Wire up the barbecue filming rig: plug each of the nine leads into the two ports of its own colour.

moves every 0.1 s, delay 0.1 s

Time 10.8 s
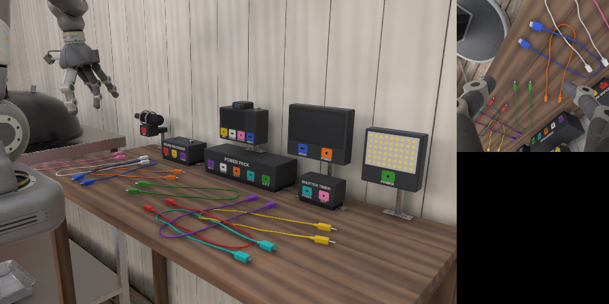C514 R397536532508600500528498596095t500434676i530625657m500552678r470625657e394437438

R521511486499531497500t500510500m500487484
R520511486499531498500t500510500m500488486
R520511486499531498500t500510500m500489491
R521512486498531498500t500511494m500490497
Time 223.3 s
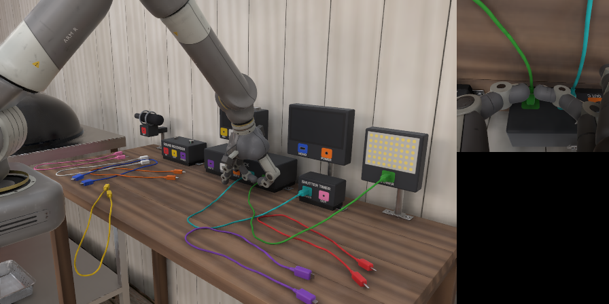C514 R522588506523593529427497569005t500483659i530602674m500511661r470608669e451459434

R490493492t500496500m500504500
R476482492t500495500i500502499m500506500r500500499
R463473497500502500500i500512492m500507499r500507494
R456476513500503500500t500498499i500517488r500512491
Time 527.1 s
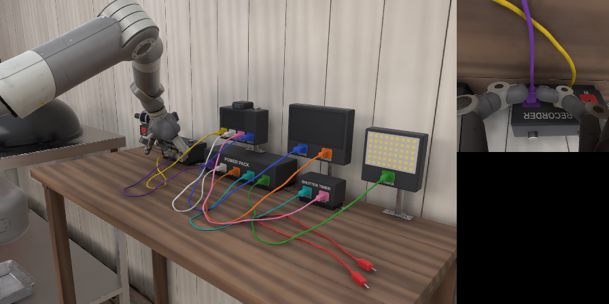C514 R456588572524590535426494567009t500481657i530626655m500514659r470626656e449488458

hold
R508503508
hold
hold
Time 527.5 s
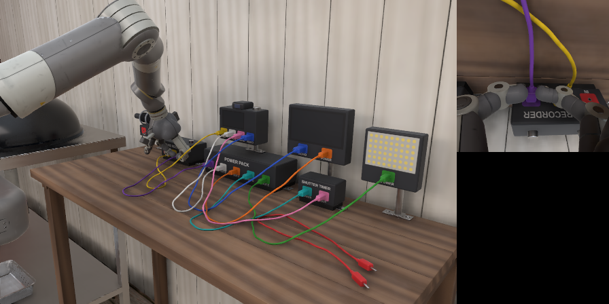C514 R456588573524590535426494567009t500481657i530626655m500514659r470626656e449488458

R505503505
R504502503
hold
hold
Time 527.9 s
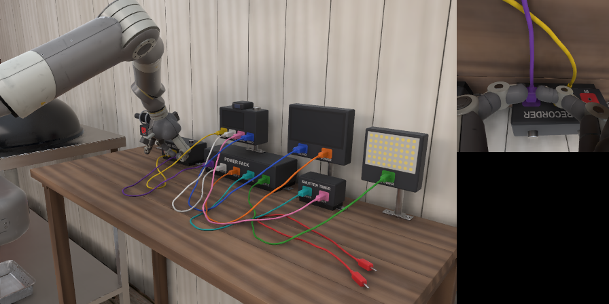C514 R456588573524590535426494567009t500481657i530626655m500514659r470626656e449488458

R504503504
R504503505500502500500
R504504505
R504504505499502499500
hold
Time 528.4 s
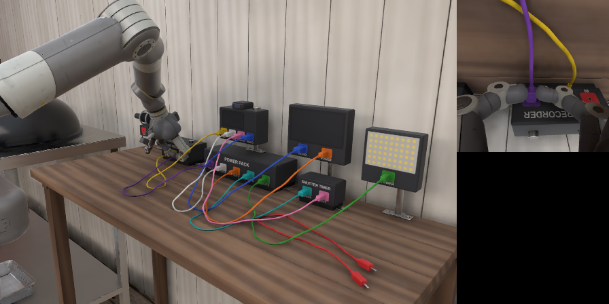C514 R456588573524590536426493567009t500481657i530626655m500514659r470626656e449488458

R503503503
Rr500501500
Rr500499502
Rr500497503
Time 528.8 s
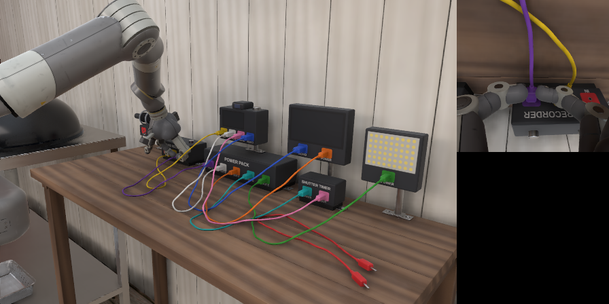C514 R456588573524590536427493568009t500481657i530626655m500514659r470626655e449487458

Rm500486492r500497503
Rt500509496m500489495r500499501
R501501502499501500500t500503499m500496499r500501499
R500500500500500501500t500499500m500501500r500502498
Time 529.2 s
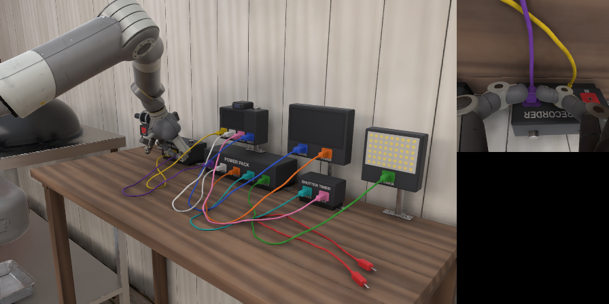C514 R456588573524590536426493567010t500481657i530626655m500514659r470625657e449488458

R500500500501500501500t500498500m500502500
R499499499501501502500r500502498
R494496494501501502500
R488491487501501501500
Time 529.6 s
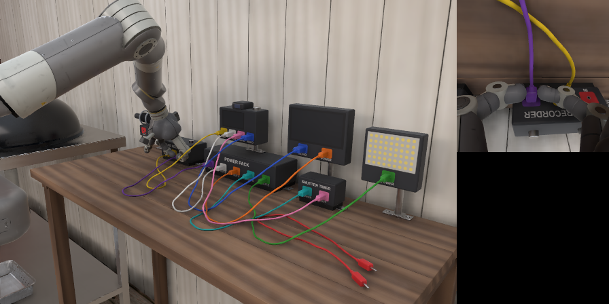C514 R456588572522590537427490567014t500479657i530626655m500516660r470625657e450487456

R481476477500502501500m500501500r500501499e496477481
R477463469499503501500i500499501m500502500e493468473
R482457463498505501500e490464467
R488459462498505502500t500500501r500501499
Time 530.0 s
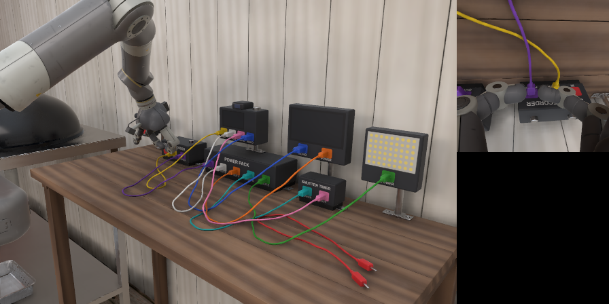C514 R447575561523590536429489570015t500479657i530626656m500517660r470624657e448477448

R494476476498503502500i500499501
R499492492
R500501500
hold
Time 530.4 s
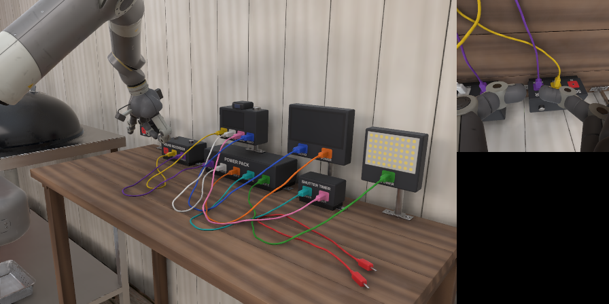C514 R445567553522591534432489573016t500479658i530625657m500518660r470624658e445468438

R500498497500501500500t500498500m500503500
R501492488499503500500
R503485474499505501500
R506478458499508502500
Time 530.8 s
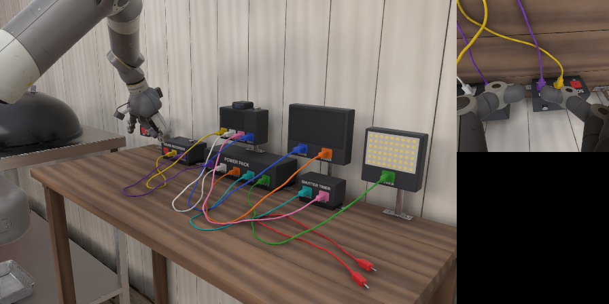C514 R445565550523592533434490574019t500478658i530625657m500520660r470624658e444466436

R511474446499512502500e487475453
R515477442498514502500e484477451
R518481443498515502500e478477455
R523486444498516502500e472478459
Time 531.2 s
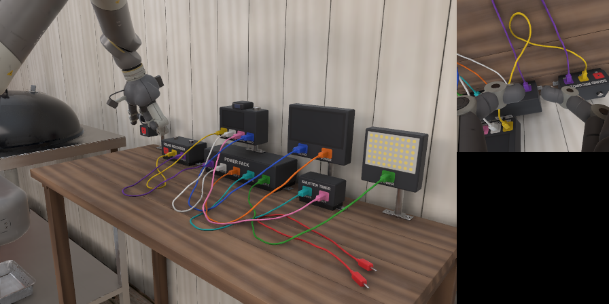C514 R450554525526593527450489586021t500477658i530625657m500521660r470624658e438456417

R527490444498518502500e461475468
R533495444498520502500e461479474
R537499445499520502500
R541503446499521502500
